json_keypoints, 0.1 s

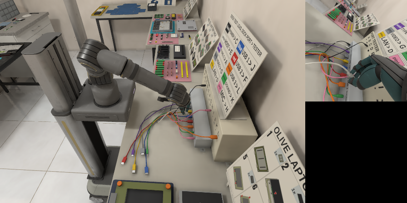R 455 -91 155, 4 -2 -100, 45 89 0, 7, tips 12 30 104, 20 50 105, 4 49 105. Base. Camera 390 -709 776, -10 74 -67, 100 8 -5
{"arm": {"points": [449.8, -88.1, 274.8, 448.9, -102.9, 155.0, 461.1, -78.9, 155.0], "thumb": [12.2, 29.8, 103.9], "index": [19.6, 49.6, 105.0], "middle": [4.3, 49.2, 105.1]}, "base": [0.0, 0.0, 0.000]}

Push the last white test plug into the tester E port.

{"arm": {"points": [477.0, -28.4, 279.4, 479.9, -39.7, 159.6, 485.5, -20.5, 159.6], "thumb": [13.7, 48.7, 96.0], "index": [18.1, 40.5, 101.5], "middle": [4.2, 39.4, 100.5]}, "base": [0.2, 0.0, 0.000]}
